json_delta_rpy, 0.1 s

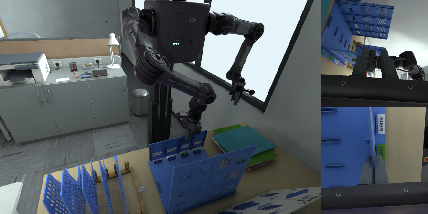R 340 -38 132, 1 -19 -98, -100 0 -1, 2. L 281 312 267, 69 -71 -14, 10 -10 99, 20. Base. Camera 879 -429 728, -78 34 -53, 38 92 4

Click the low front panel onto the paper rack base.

{"right": {"position": {"x": -0.5, "y": 2.0, "z": -7.0}, "rotation": {"roll": -0.1, "pitch": 0.2, "yaw": -0.6}, "grip": 0.00}, "left": {"position": {"x": -0.2, "y": -0.5, "z": 0.2}}}
